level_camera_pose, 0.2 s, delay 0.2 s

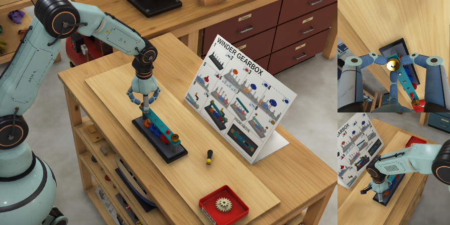R -69 1127 1210, 0 100 0, 93 0 -36, 34, tips 0 -25 133, 22 12 133, -22 12 132. Base. Camera 1222, 1 69 72, 100 -2 0
R483782553500600500593500464034t500500500i500500500m500500500 B500500500

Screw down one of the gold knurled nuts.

R482782553500600500583500556034
